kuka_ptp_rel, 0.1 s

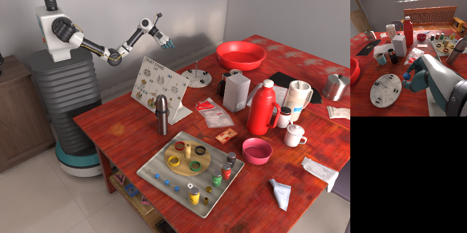R joints 45 3 86 -35 -90 91, 634 -356 325, 64 -1 -77, -2 -100 0, 16, tips 15 26 125, 15 69 126, 6 45 65, -10 42 58, -22 41 52. Torso joints 341. Base. Camera -222 -1824 1124, 39 66 -64, 86 -51 0

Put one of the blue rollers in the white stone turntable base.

PTP_REL {A1 0.02, A2 -0.06, A3 -0.05, A4 -0.07, A5 0.02, A6 0.00}
GRIP(1.0)
SET_base({forward 20.9, left 7.8, turn_left -0.06})
